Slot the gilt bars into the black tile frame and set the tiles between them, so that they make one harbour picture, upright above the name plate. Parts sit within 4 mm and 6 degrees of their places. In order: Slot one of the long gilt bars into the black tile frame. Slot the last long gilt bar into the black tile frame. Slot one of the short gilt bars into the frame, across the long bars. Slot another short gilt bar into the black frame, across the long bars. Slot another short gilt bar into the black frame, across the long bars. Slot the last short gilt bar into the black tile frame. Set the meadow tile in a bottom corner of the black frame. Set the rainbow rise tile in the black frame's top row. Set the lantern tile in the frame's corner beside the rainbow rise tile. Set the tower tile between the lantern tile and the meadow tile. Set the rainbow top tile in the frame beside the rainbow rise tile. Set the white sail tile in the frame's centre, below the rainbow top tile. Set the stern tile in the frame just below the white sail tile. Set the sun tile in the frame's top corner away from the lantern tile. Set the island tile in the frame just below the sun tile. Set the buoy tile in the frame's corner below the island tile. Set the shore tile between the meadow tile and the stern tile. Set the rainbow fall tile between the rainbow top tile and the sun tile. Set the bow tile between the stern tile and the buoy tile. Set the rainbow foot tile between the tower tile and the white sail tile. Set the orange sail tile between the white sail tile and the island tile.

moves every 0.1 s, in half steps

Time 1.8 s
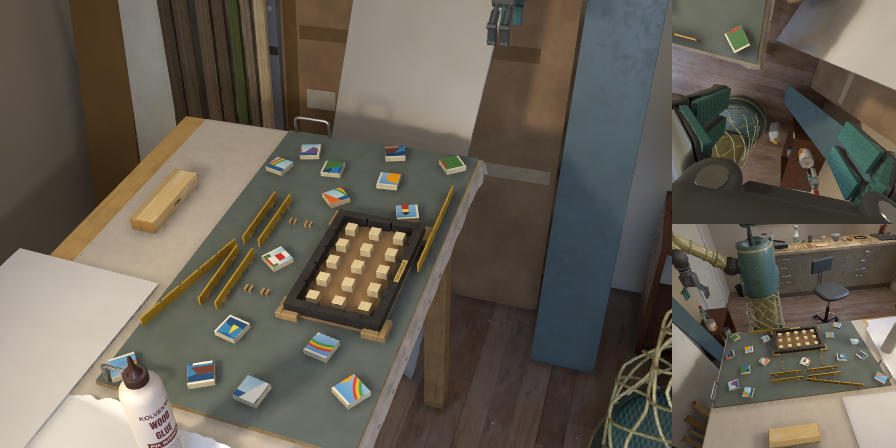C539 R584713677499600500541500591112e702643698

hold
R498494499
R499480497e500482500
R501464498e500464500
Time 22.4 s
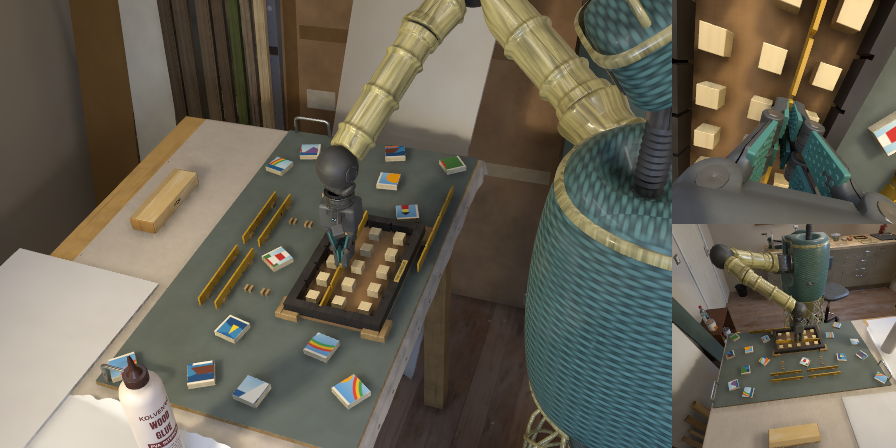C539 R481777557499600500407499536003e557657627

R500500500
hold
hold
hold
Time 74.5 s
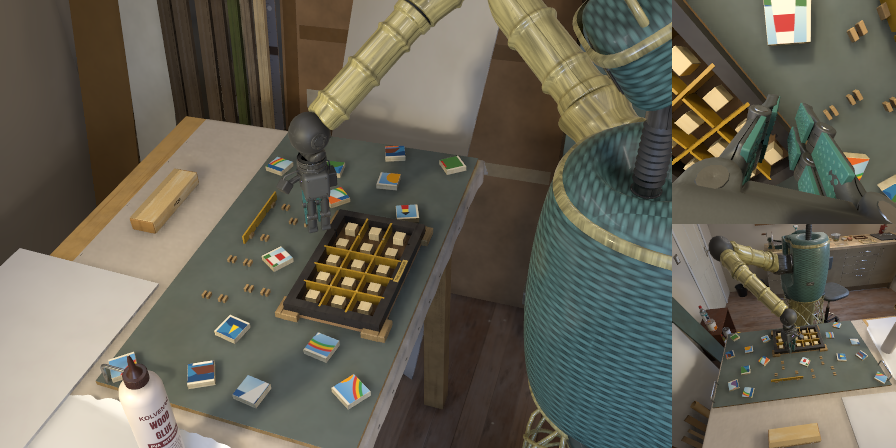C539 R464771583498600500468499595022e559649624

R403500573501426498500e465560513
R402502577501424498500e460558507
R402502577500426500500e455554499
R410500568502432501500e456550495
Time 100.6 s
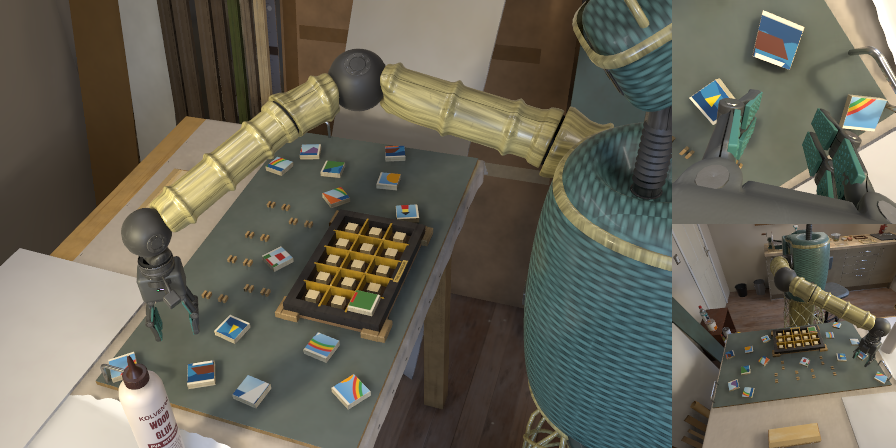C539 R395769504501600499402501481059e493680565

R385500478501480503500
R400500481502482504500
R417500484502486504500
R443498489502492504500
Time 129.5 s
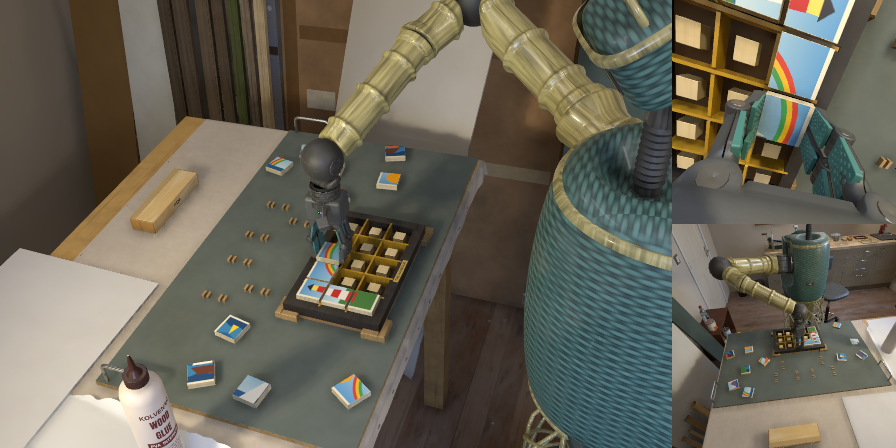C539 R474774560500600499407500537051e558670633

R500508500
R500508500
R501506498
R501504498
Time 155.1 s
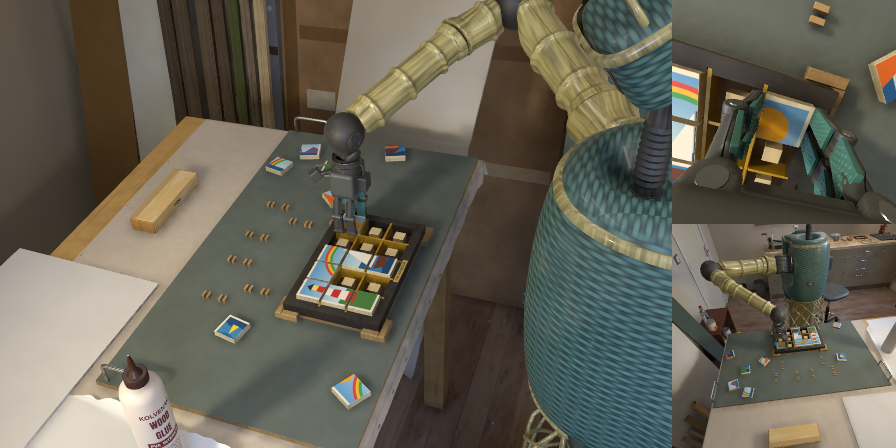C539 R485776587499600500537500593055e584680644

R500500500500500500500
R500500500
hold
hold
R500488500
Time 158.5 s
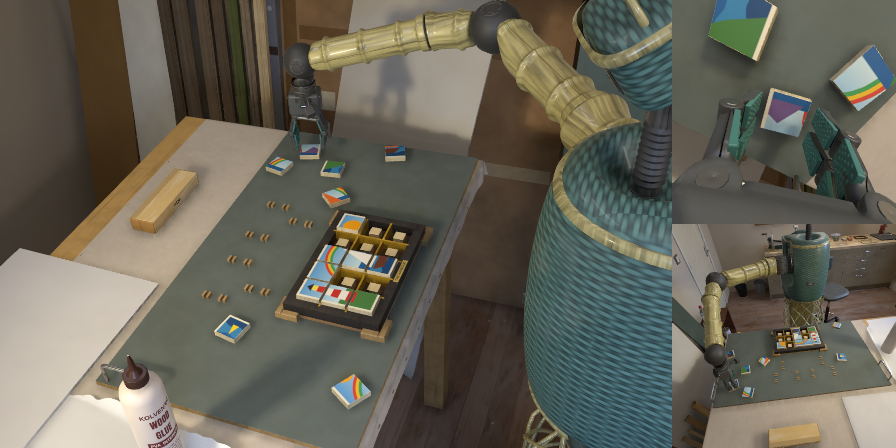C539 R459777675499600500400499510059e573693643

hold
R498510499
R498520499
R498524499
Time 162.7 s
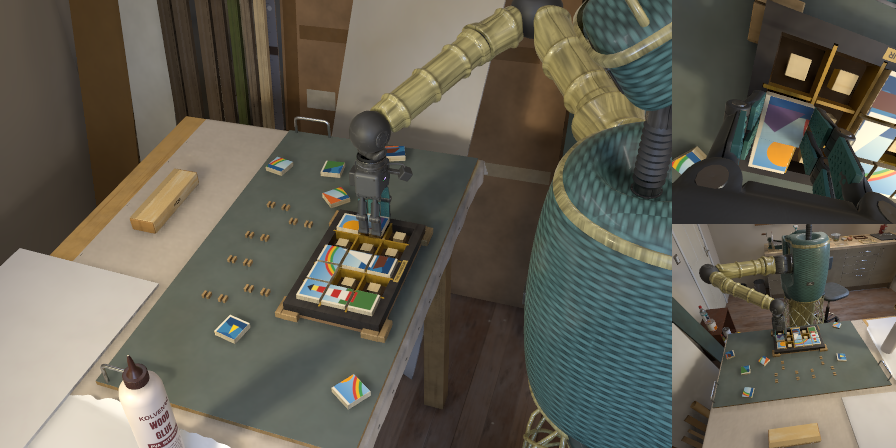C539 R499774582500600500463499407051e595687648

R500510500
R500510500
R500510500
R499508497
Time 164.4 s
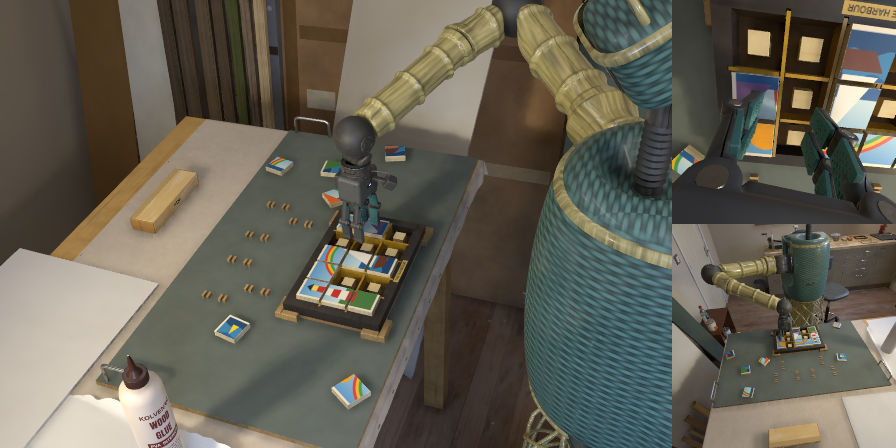C539 R489772573500600500443500418055e583685645

R415500426502556501500e384482463
R407498419502560501500
R405500419499560502500
R405500419499562502500e386486440
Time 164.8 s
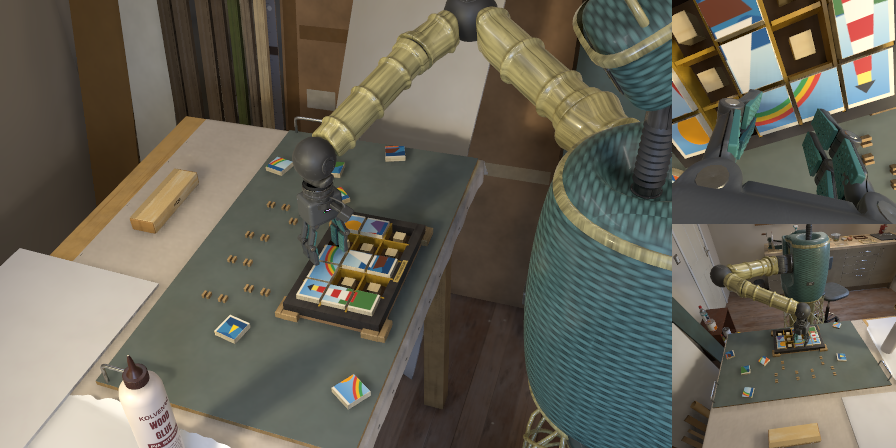C539 R468772556500600500412500452059e557680635

R407500419502564501500e389492435
R407500419502562501500e396496433
R405498419501562503500e404496431
R405500419499562502500e408500426
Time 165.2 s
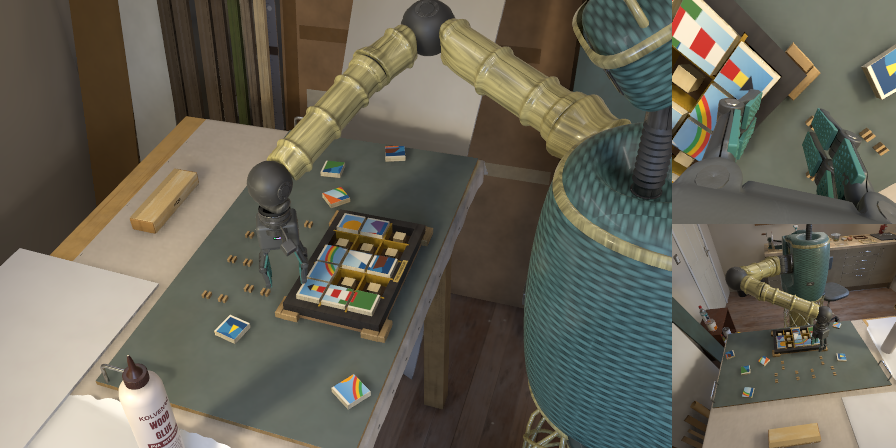C539 R450772540501600500400501492059e533679619

R405500419499562502500e410496418
R407500423501560503500e419500419
R417500430501554503500e430502424
R429502440501546503500e444504432
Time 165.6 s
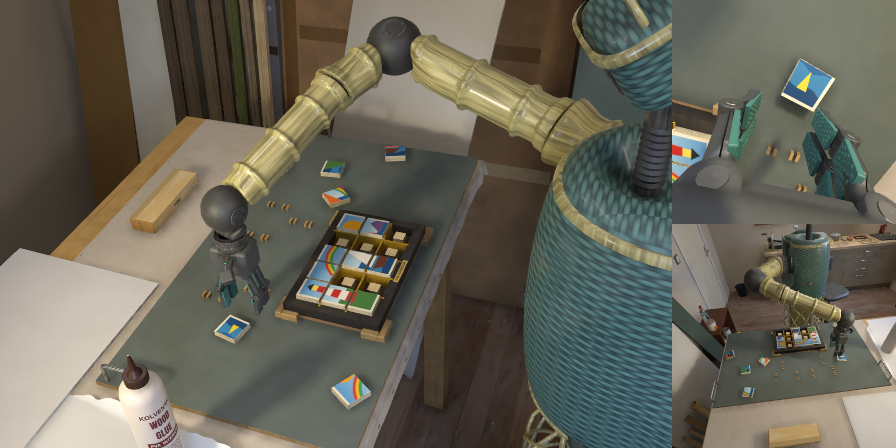C539 R428772521501600500409501541059e514679601

R449512457501534503500
R467524474499522502500
R483524489499512502500
R495520497
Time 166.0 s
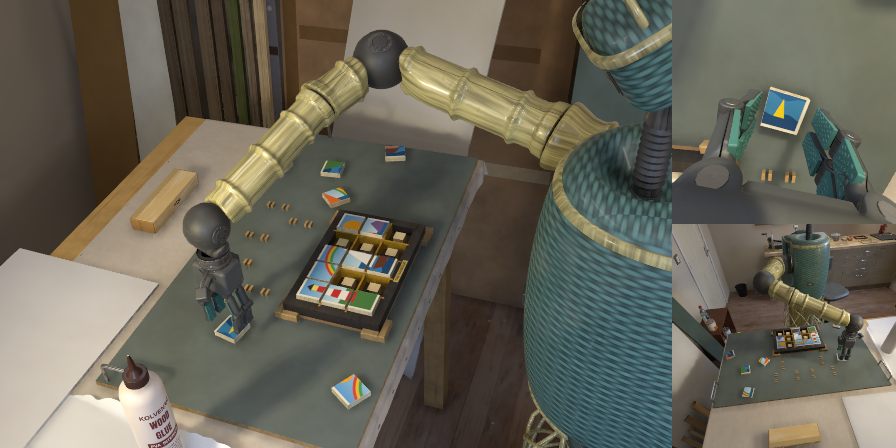C539 R422776515501600500416501554059e507681592

R499510502
hold
hold
R500500500
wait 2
R502500501
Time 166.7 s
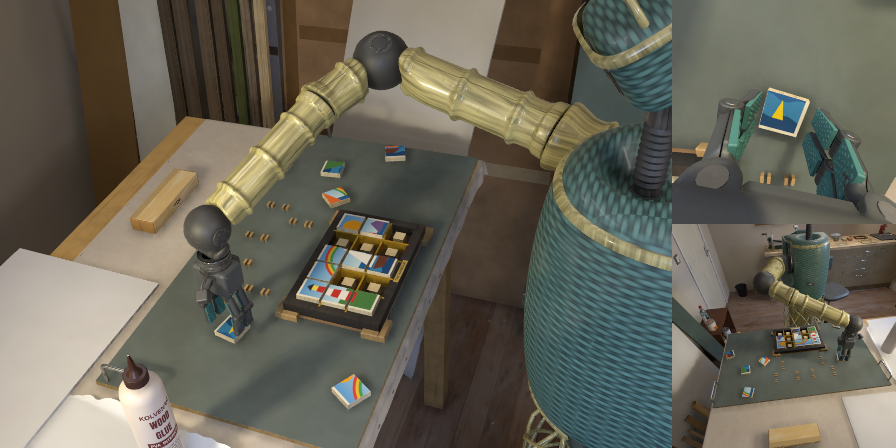C539 R422777516500600500416500554059e507682592

hold
hold
R500500500
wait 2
R500510500
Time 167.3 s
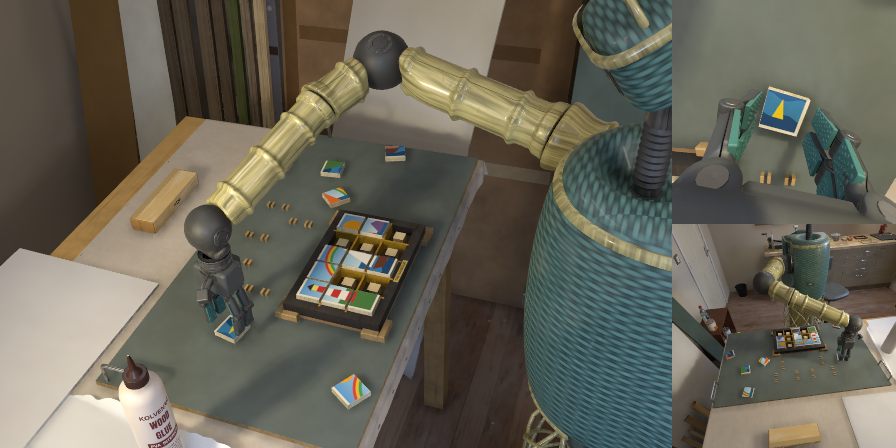C539 R422778516500600500416500554059e507682592

R500522500e500516504
R500524500e496522502
R500520500e499512502
R501512498
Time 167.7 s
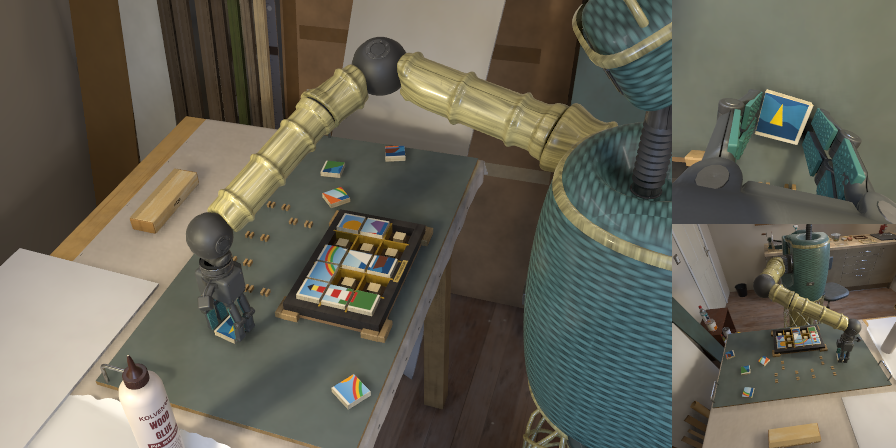C539 R422783516500600500416500554059e506685592

R501506498
hold
R500500500500500500486
hold
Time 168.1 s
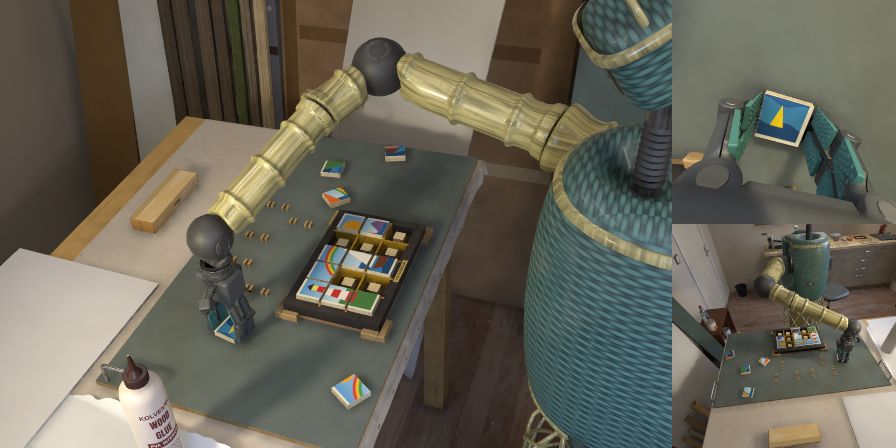C539 R422783516500600500416500554055e506685592

hold
R501500498
hold
hold
R503488502500502500500
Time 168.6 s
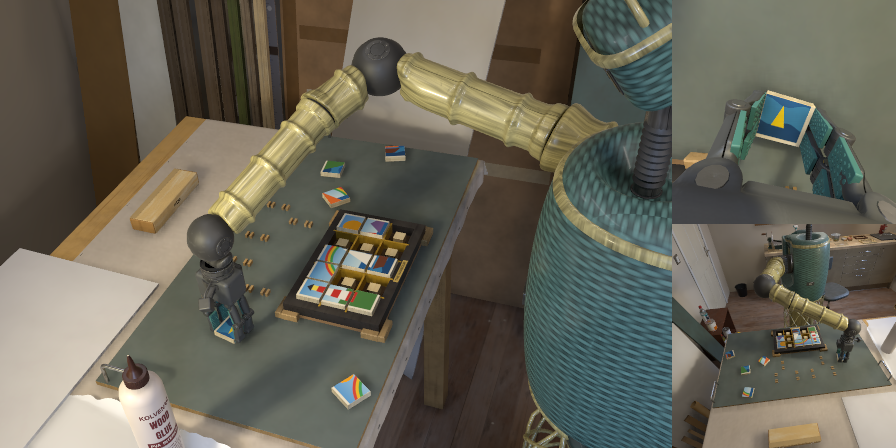C539 R422783516500600500416500554051e506685592

R508474505500504500500
R523454515500510500500e526472526
R544440528500520500500
R569448545500530500500
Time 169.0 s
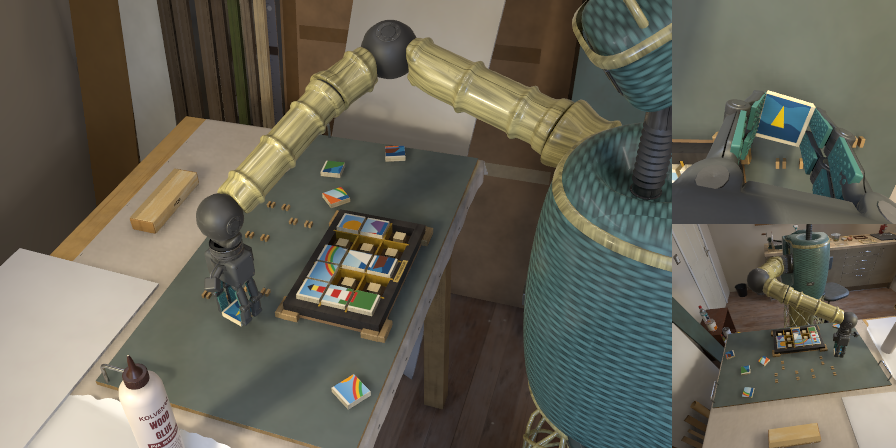C539 R429773521499600500423499563051e512679597

R588466559500538500500e573460571
R601484568499544497500e581474577
R608496572499546497500e589476577
R611500572499548497500e594482575
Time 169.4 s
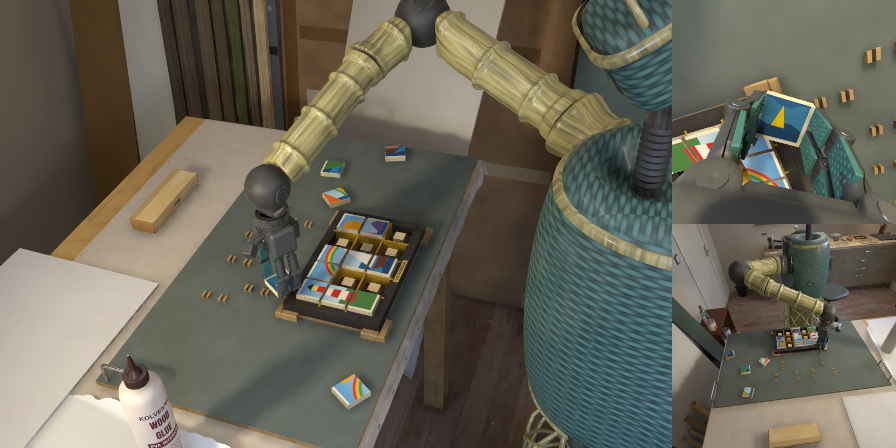C539 R448770534499600500444500583051e529671614

R611500572499548497500e597484570
R611500572499548497500e602488566
R611500572501548498500e609492563
R610500573501548498500e616498561
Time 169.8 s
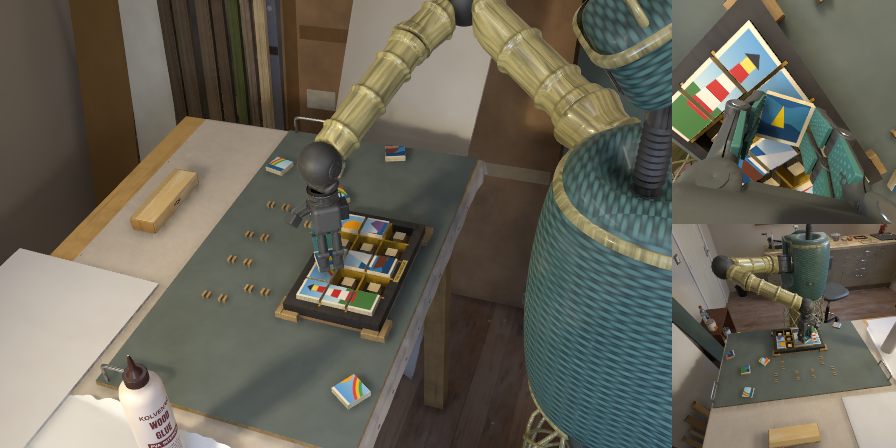C539 R475770552498600500482500598051e553668629

R610500573499548497500e621506557
R611500572500550496500e627512554
R609500571502548497500e632520547
R601502565501544498500e630526539
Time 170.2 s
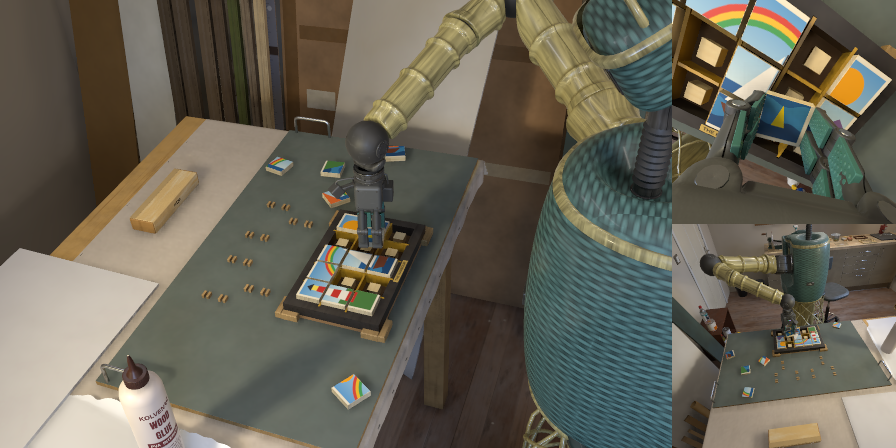C539 R499770568499600500518501598051e581671641

R587502557501538498500e616528530
R564504541501528498500
R542510527501520498500
R520518513
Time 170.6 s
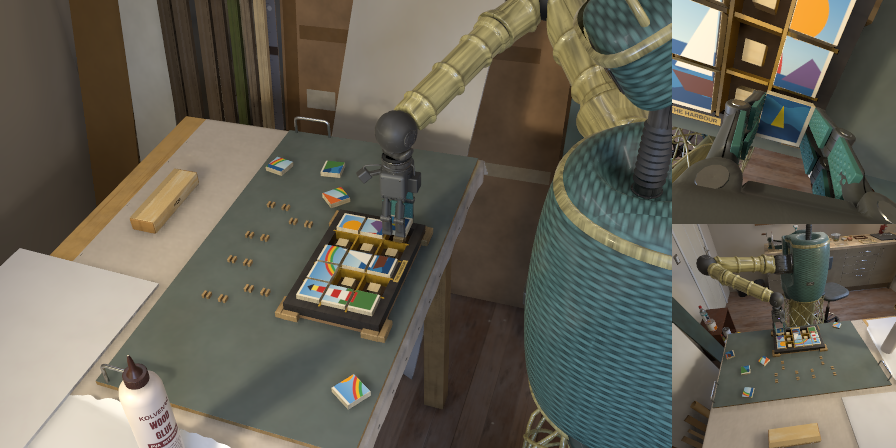C539 R512771576499600500536501593051e602677646

R507518504
R500512500
hold
R500500500500502500500
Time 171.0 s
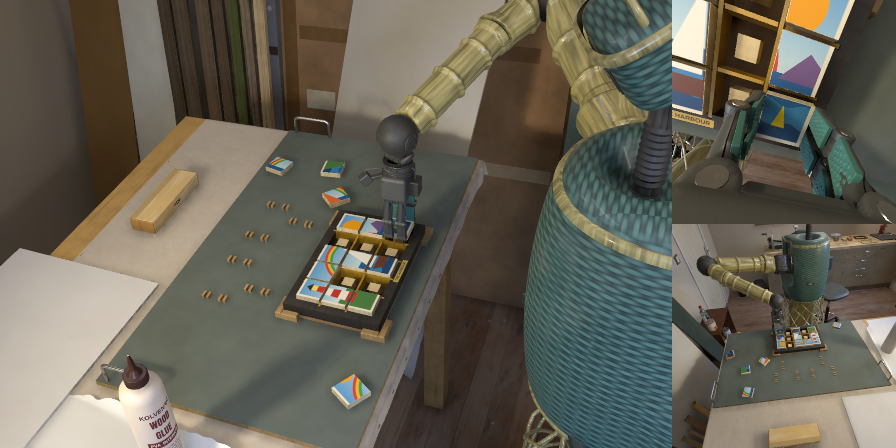C539 R512773576500600500537500593051e602678647

hold
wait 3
R499498497
hold
hold
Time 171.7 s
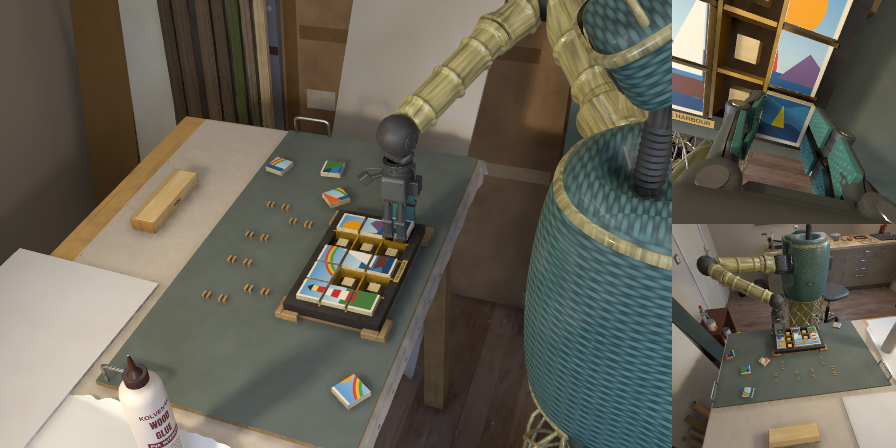C539 R512773576500600500537500593051e602678647

hold
R499502497
R499504497
R498508499
R498510499
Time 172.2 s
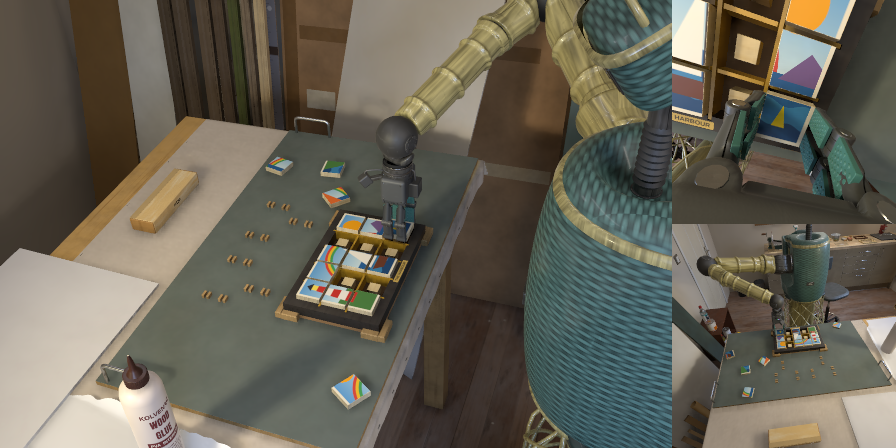C539 R512774576500600500537500593051e601678647

R501508498
R501506498
R498506499
R498504499
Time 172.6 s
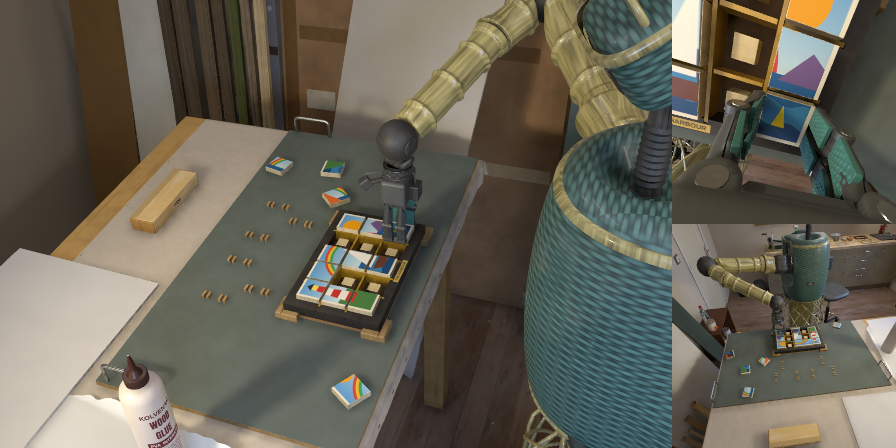C539 R512776576500600500537500593051e601678647

R501502498500500500510
R501500498500500500504
hold
hold
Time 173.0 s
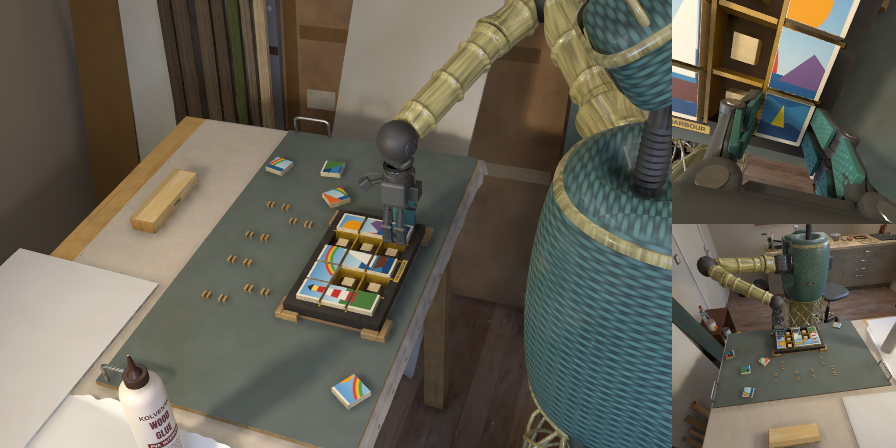C539 R512777576500600500537500593055e601678647

hold
hold
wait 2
R499488502
R497478505500504500500
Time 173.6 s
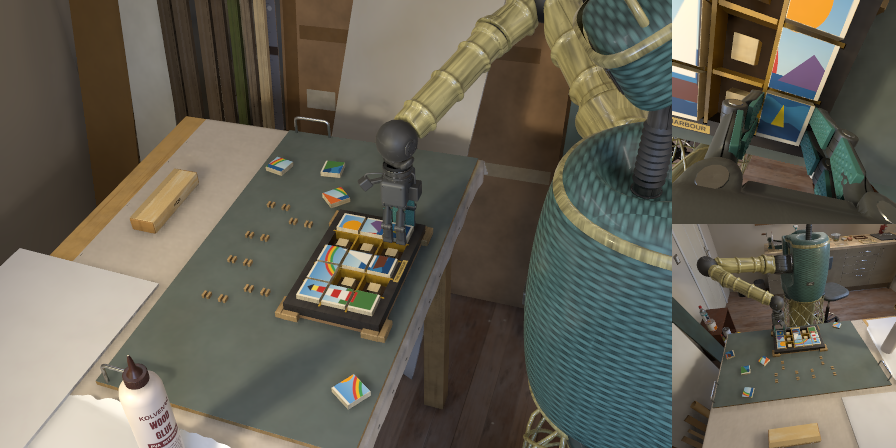C539 R512776576500600500537500593055e601678647

R490476520500512500500e512504500
R479480539500522500504
R469490563500534500500
R460498584500546500500
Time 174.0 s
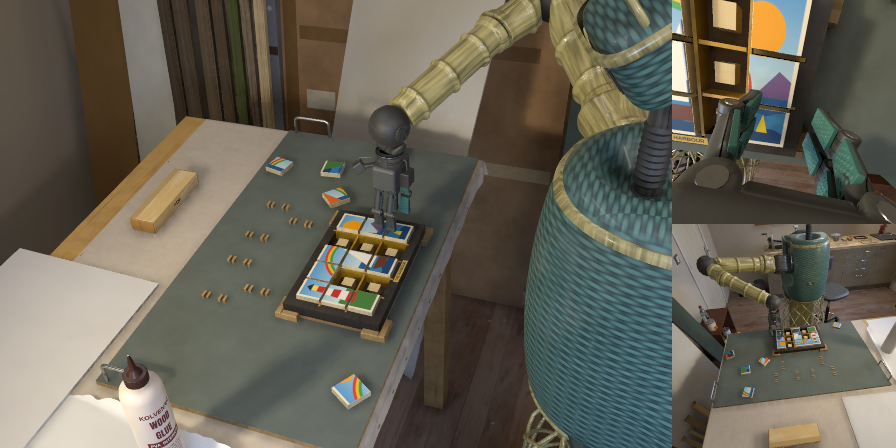C539 R507772585500600500552501585059e604678647

R451500597500554500500
R447500604501558498500e499506502
R446500608503560499500e494504501
R446500608502560501500e488502500
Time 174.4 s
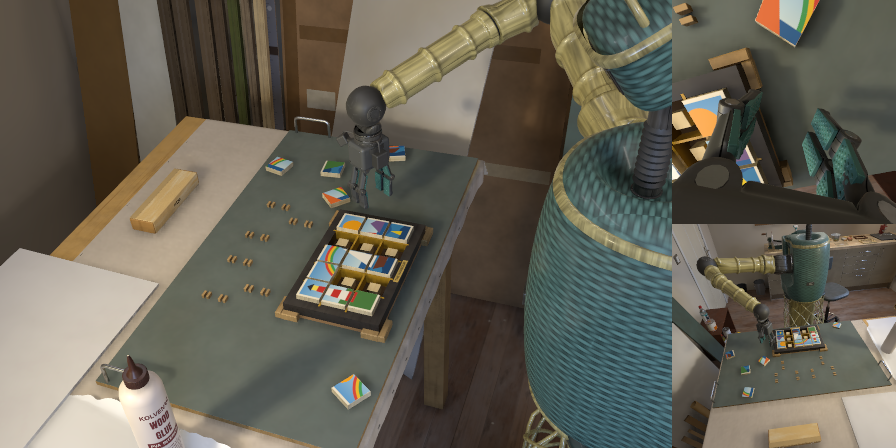C539 R498772605500600499580500560059e605679647

R444498612502562501500e479498499
R445498610502562501500e469498497
R445500607503560499500e464498496
R446500606504558500500e460500496
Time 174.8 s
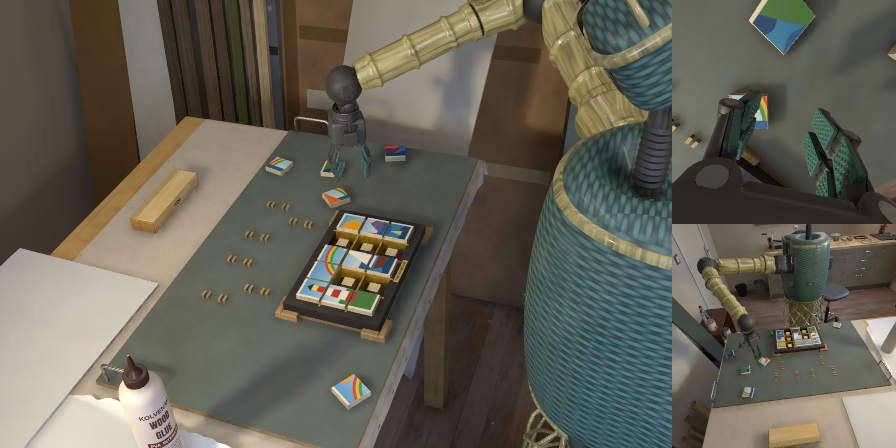C539 R484772633501600499599500511059e598679647

R452498593503552502500
R461502579502544501500
R470512557502532501500
R480522535502522501500
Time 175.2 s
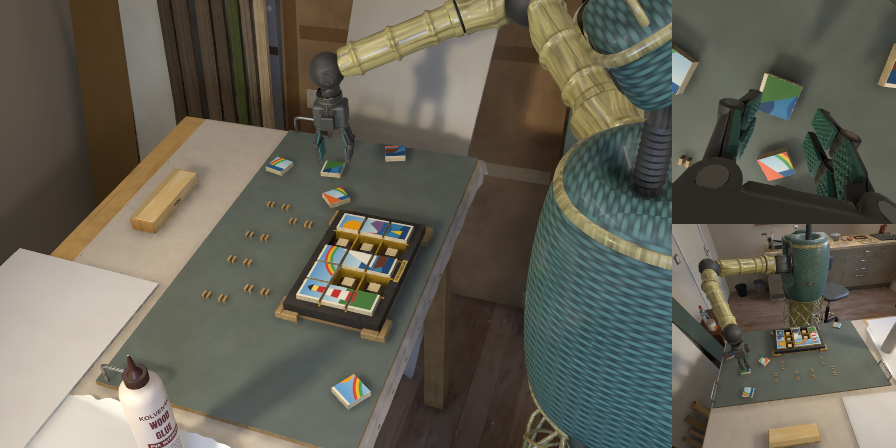C539 R476773650500600499597500478059e590679645

R492524516
R497518505
R498510499502500501500
hold
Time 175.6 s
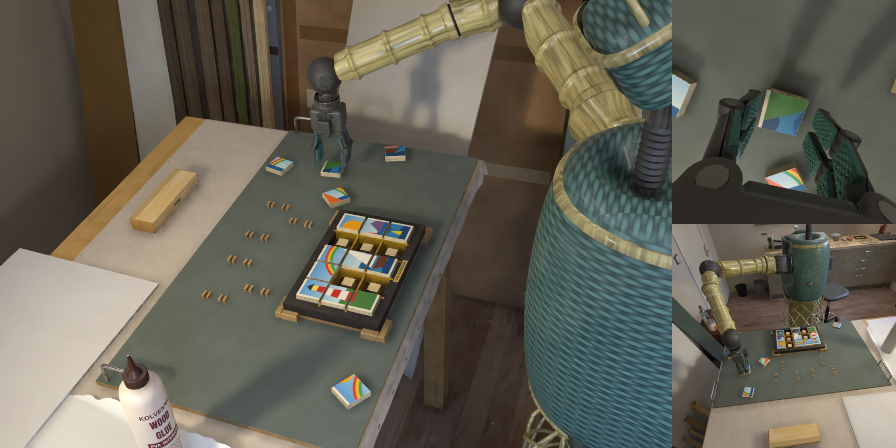C539 R474777653500600499596500473059e588680645

hold
hold
R501510498
R499522497
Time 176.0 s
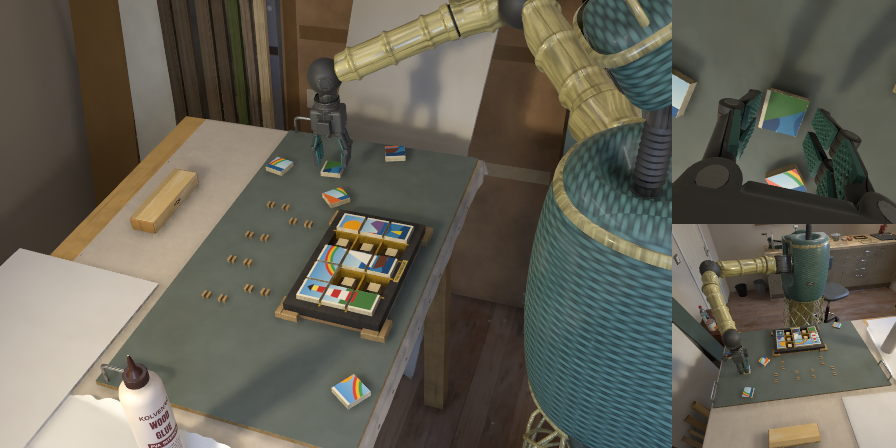C539 R474778653500600500596500473059e588680645

R498524496e494512501
R497520498e494512501
R498512499e497508501
R499504497
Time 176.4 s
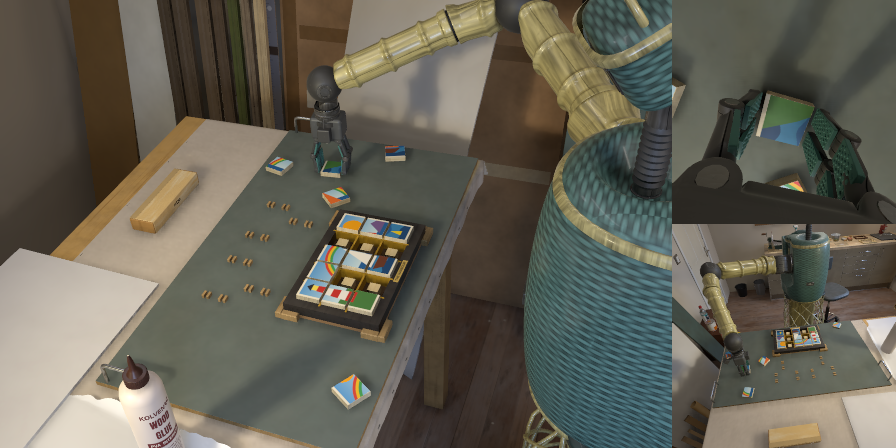C539 R474783653500600500596500473059e586683645

R501500498
R501500498500500500486
hold
hold
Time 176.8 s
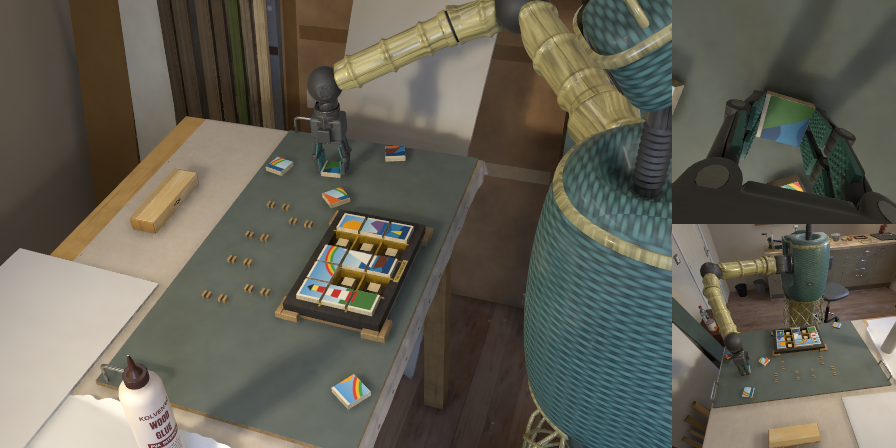C539 R474783653500600500596500473051e586683645

hold
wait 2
R500488496502498501500
R502474489502492501500
R504454472500480500500
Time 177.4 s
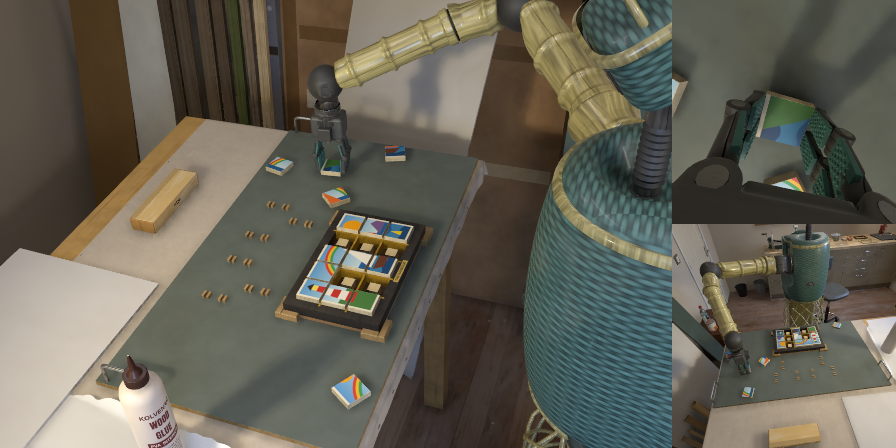C539 R474781652499600500597501476051e587682645

R507440449500464500500
R513448420501444498500e519484500
R519462400499428497500e518494502
R520482384498416499500e512494500
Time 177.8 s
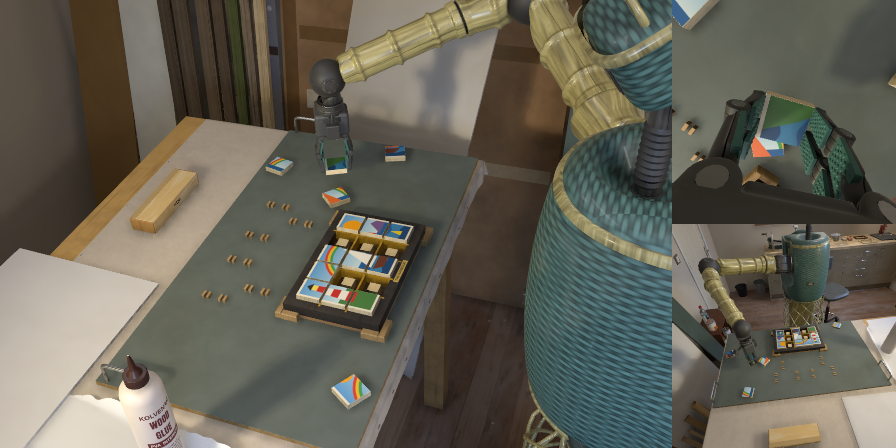C539 R477770636500600501599500516051e592678645

R521494375498408499500e503494499
R522498374498406499500e492494497
R522500371498406499500e488494497
R522500371498406499500e477494495
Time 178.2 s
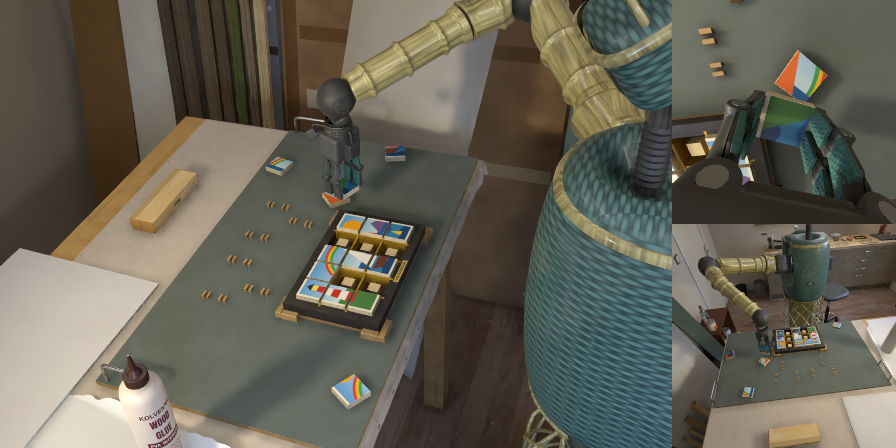C539 R482769609499600501565500576051e591676645

R523500372498406499500e471492493
R522500374498406499500e463490490
R523502372498406499500e454490487
R523500372498406499500e447486482
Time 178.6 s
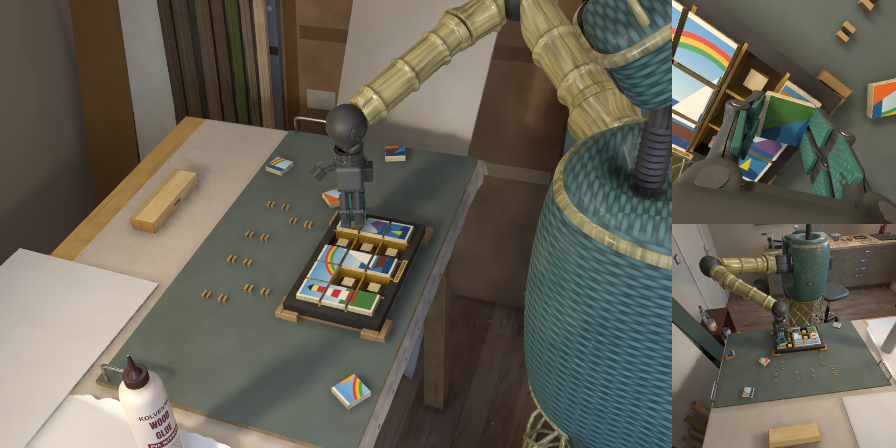C539 R487770584499600501507499600051e583674643

R522498371498406499500e438484479
R522500371498406499500e428486475
R522500374498408499500e422486469
R519502386498416499500e425488468
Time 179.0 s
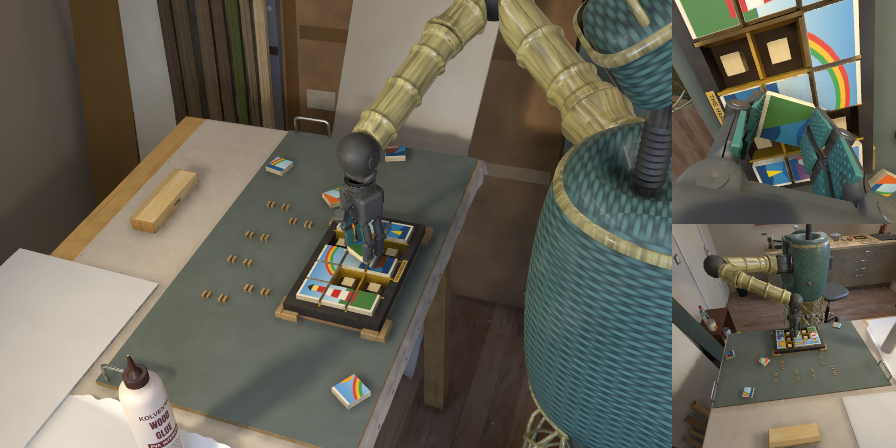C539 R492769553500600501433499574051e568670637

R516500401498428499500e432490468
R513504428498446499500e449498476
R508510451498464499500
R504516476497482501500
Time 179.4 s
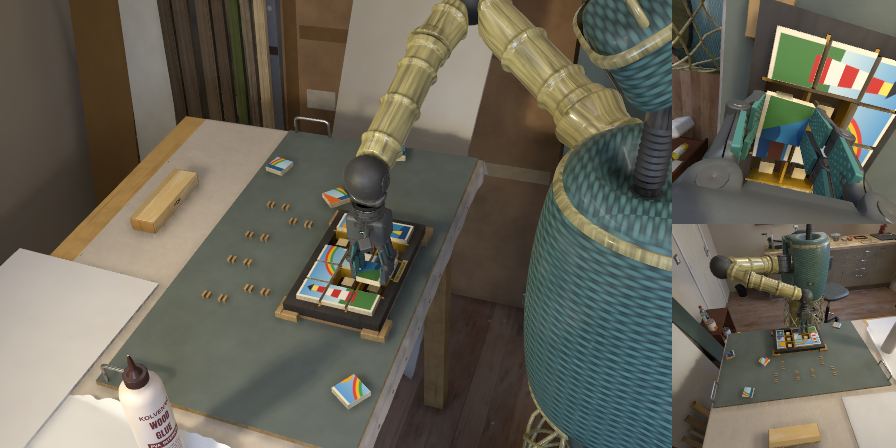C539 R496771537500600501408500540051e555669631

R500518493
R501512498500500500500
hold
hold
